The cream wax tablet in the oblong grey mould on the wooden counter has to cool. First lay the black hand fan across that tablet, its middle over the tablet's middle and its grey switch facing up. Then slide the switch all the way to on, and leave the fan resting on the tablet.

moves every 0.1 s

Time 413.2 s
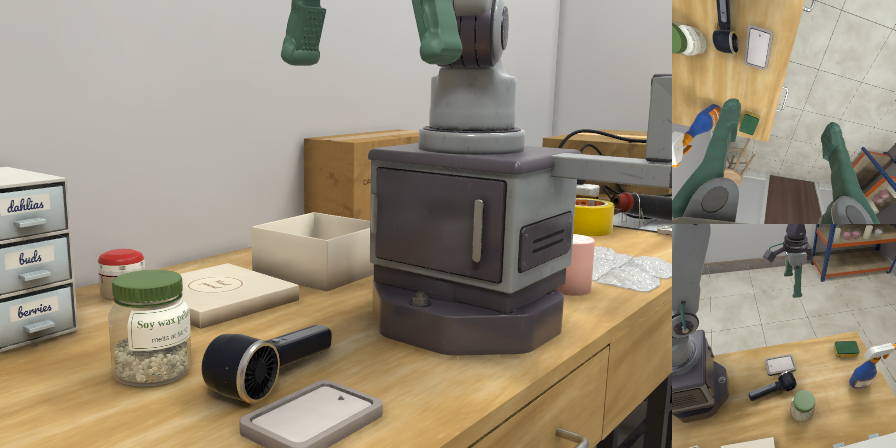C511 R505497367499600500575500434100

R500500500500500500462
R499502504
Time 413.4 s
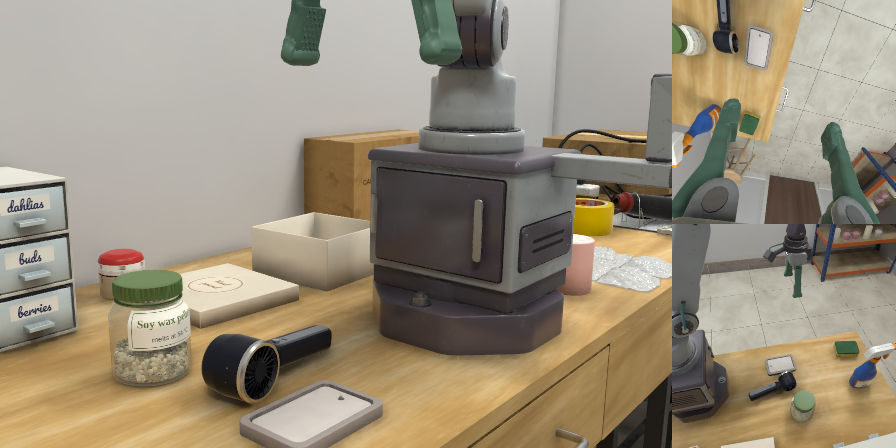C511 R505497368499600500575500434100

R497504511
R493509521500499500500
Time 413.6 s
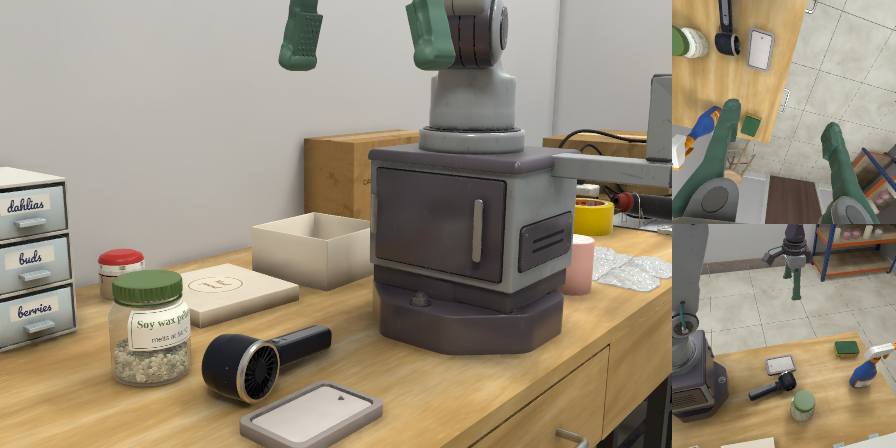C511 R504498371499600499576500435096

R490514531
R488517538500498500500
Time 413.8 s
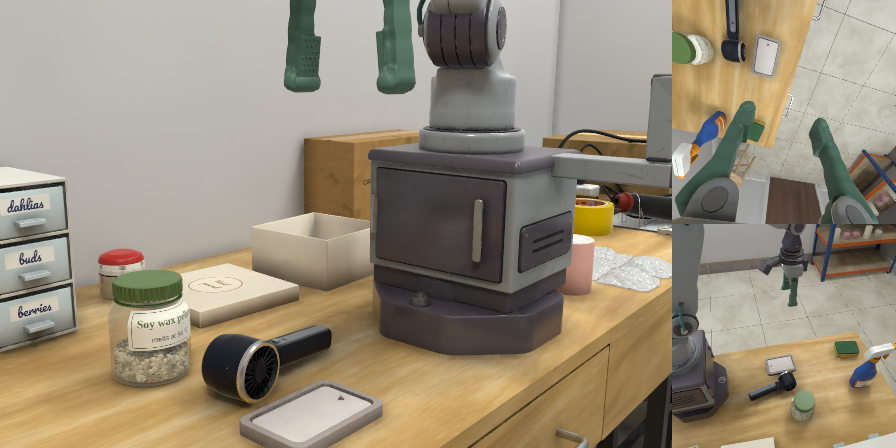C511 R502502378499600499576500435062

R487520542500497500500
R487523544500497500500
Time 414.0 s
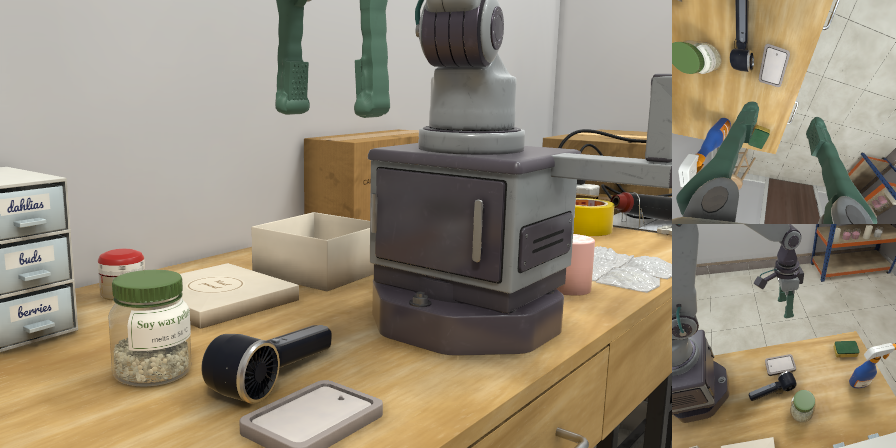C511 R500505385500600499578500437062

R487524544501497501500
R487526542501497501500
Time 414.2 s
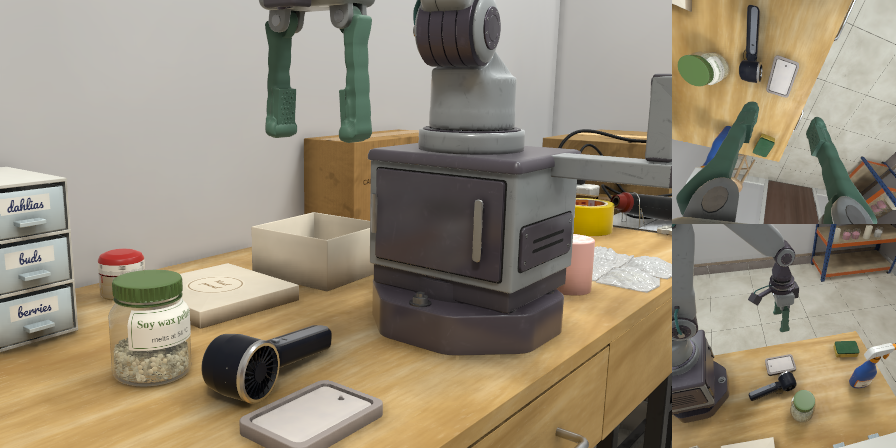C511 R496512397499600499579500439062

R487528541501497500500
R487530540501497500500
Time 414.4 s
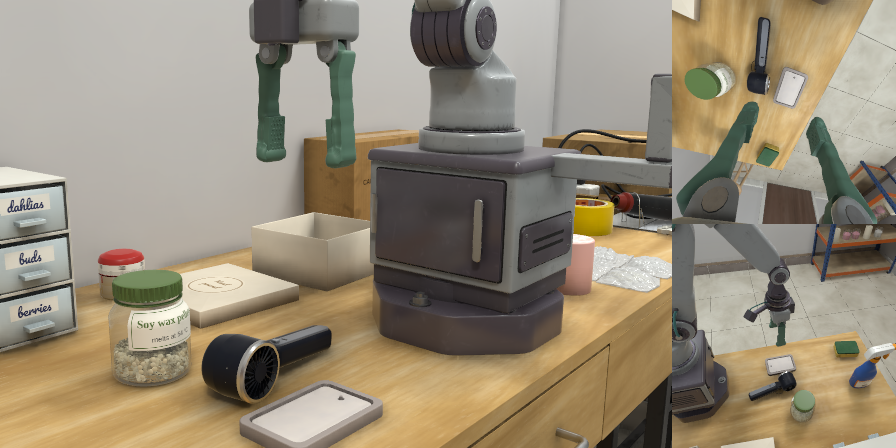C511 R493519406500600499581500441062

R488532537501497501500
R489533533500497501500
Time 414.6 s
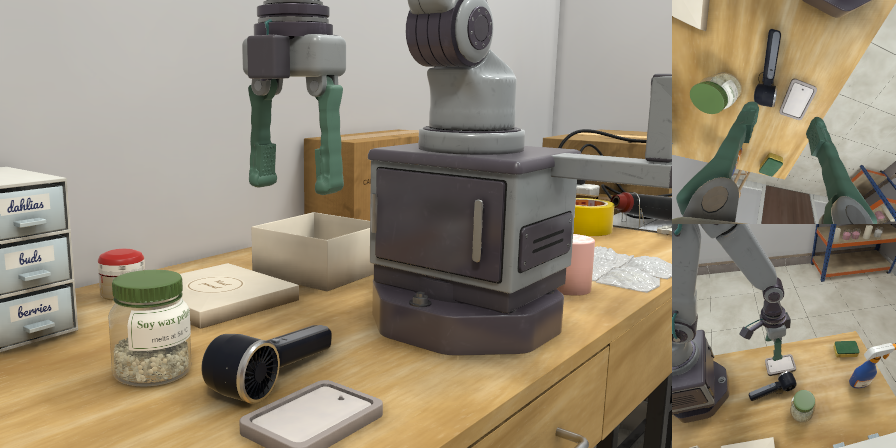C511 R491524412499600499582500442062

R491534530500497500500
R492535526501497500500
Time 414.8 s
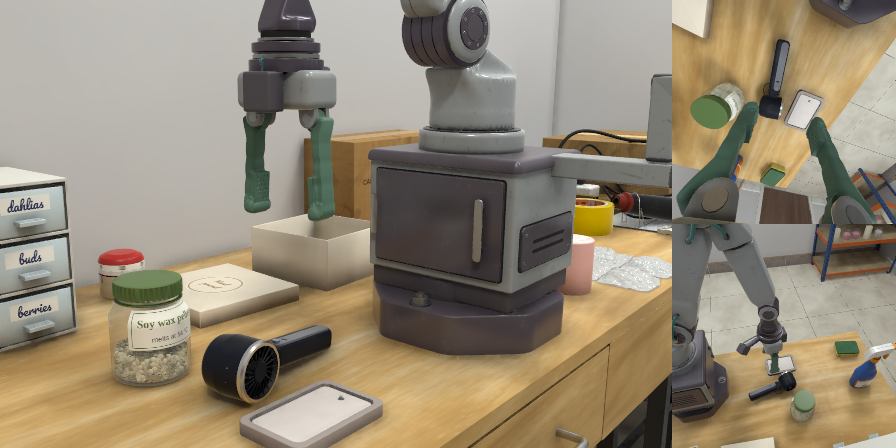C511 R489533420500600499583499445062

R493536522501498501500
R493537518
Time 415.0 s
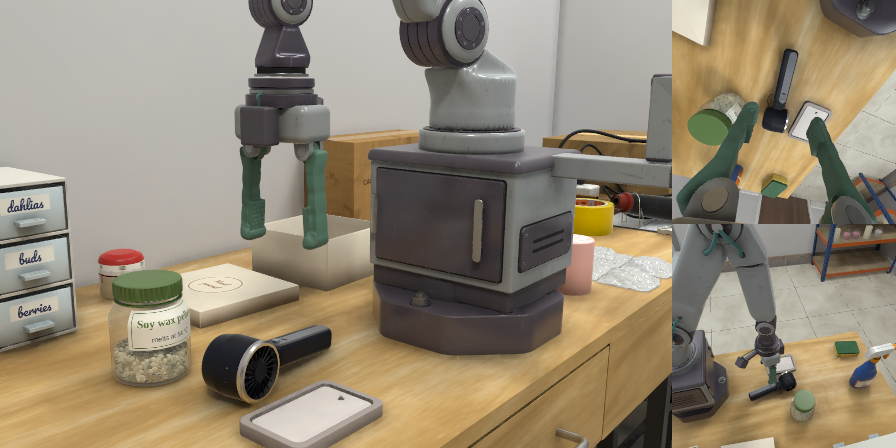C511 R487542424499600499584500446062

R494537514
R497534510
